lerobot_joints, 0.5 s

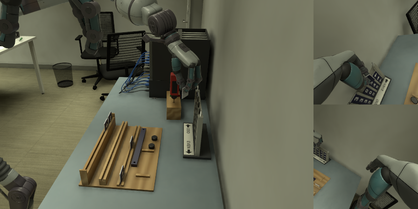R joints 16 124 23 119 102 -58 45, 605 -339 1340, 0 0 -100, 100 0 0, 119, tips 21 -14 152, 30 130 154, 6 130 155. L joints 130 41 -121 92 89 -34 21, 844 149 1049, 4 -1 -100, -84 54 -4, 0, tips 22 -48 153, 30 -68 155, 6 -68 155. Torso joints 489. Base. Camera 808 -720 1433, -7 88 -47, 100 8 0
{"right_j1.pos": 15.9, "right_j2.pos": 124.1, "right_j3.pos": 23.2, "right_j4.pos": 119.0, "right_j5.pos": 101.6, "right_j6.pos": -57.7, "right_j7.pos": 44.8, "right_grip.pos": 100, "right_thumb_x.pos": 21.3, "right_thumb_y.pos": -13.6, "right_thumb_z.pos": 151.9, "right_index_x.pos": 29.9, "right_index_y.pos": 129.6, "right_index_z.pos": 153.6, "right_middle_x.pos": 5.8, "right_middle_y.pos": 130.3, "right_middle_z.pos": 154.5, "left_j1.pos": 130.0, "left_j2.pos": 41.1, "left_j3.pos": -120.8, "left_j4.pos": 91.6, "left_j5.pos": 89.3, "left_j6.pos": -33.6, "left_j7.pos": 20.8, "left_grip.pos": 0, "left_thumb_x.pos": 21.8, "left_thumb_y.pos": -47.8, "left_thumb_z.pos": 153.0, "left_index_x.pos": 30.4, "left_index_y.pos": -68.1, "left_index_z.pos": 154.7, "left_middle_x.pos": 5.6, "left_middle_y.pos": -68.2, "left_middle_z.pos": 154.7, "t1.pos": 489.2, "forward.pos": 0.0, "left.pos": 0.0, "turn_left.pos": 0.0}

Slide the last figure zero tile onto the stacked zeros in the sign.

{"right_j1.pos": 16.0, "right_j2.pos": 124.1, "right_j3.pos": 23.3, "right_j4.pos": 119.0, "right_j5.pos": 101.7, "right_j6.pos": -57.7, "right_j7.pos": 44.8, "right_grip.pos": 100, "right_thumb_x.pos": 21.2, "right_thumb_y.pos": -13.5, "right_thumb_z.pos": 151.9, "right_index_x.pos": 30.0, "right_index_y.pos": 129.5, "right_index_z.pos": 153.6, "right_middle_x.pos": 5.7, "right_middle_y.pos": 130.2, "right_middle_z.pos": 154.5, "left_j1.pos": 130.7, "left_j2.pos": 38.7, "left_j3.pos": -122.8, "left_j4.pos": 88.6, "left_j5.pos": 74.5, "left_j6.pos": -39.7, "left_j7.pos": 50.2, "left_grip.pos": 0, "left_thumb_x.pos": 23.8, "left_thumb_y.pos": -60.8, "left_thumb_z.pos": 149.0, "left_index_x.pos": 29.4, "left_index_y.pos": -58.1, "left_index_z.pos": 150.6, "left_middle_x.pos": 6.6, "left_middle_y.pos": -62.2, "left_middle_z.pos": 151.7, "t1.pos": 488.6, "forward.pos": 0.1, "left.pos": 0.0, "turn_left.pos": 0.0}
